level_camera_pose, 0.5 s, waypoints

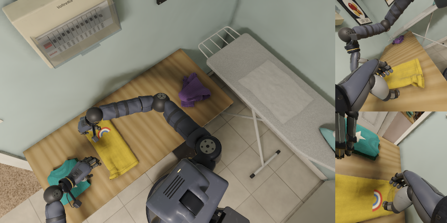R -390 1133 361, 15 98 14, -97 17 -15, 54, tips 15 12 124, 21 82 125, 4 82 125, -13 82 122, -28 84 109. L -356 1134 158, 21 95 24, -54 32 -78, 54, tips 15 -13 125, 21 -82 126, 4 -81 126, -12 -82 122, -28 -84 109. Base. Camera 1266, 0 92 38, 100 0 0
R403783340515598514403517485054t500500500i500500500m500500500r500500500l500500500 L411784290521595524446532422054t500500500i500500500m500500500r500500500l500500500 B500500500

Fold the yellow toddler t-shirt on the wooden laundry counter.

R425790342501600494403502525055t500499500 L405791308514598514496515401055
